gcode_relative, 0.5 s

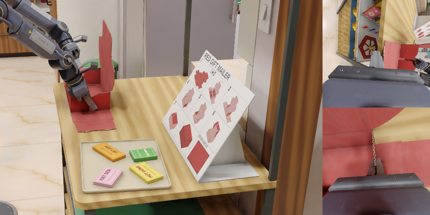R 553 -103 23, 49 11 -86, 3 -99 -11, 2. L 553 278 22, 40 -64 -65, 2 -71 71, 0. Base. Camera 357 -1928 816, 22 89 -40, 97 -23 3

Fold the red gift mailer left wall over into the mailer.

T1 G91 G1 X-0.5 Y1.6 Z-0.9 A-6.0 B-0.2 C-0.2 S0.5
T2 G91 G1 X1.4 Y-50.4 Z63.0 A9.5 B0.5 C-0.2 S40.0
